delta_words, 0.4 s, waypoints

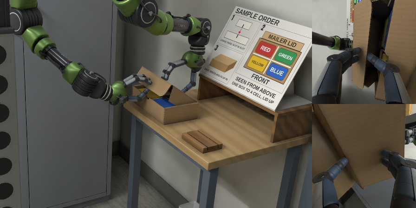R 114 610 1711, -57 74 -34, -74 -65 -18, 79, tips 0 -48 145, 12 48 147, -12 50 147. L 10 600 1644, 93 -20 32, 18 98 11, 11, tips 0 12 145, 12 -14 146, -12 -18 147. Base. Camera 706, 3 38 93, 100 -7 0

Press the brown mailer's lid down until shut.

R left 6 down 2 near 4 tipaway 1 tipright 2 close 16t500512500i500500500m500499500 L down 9 tipnear 10 ccw 3 tipleft 15 open 4t500505500i500498501m500506500 B500500500
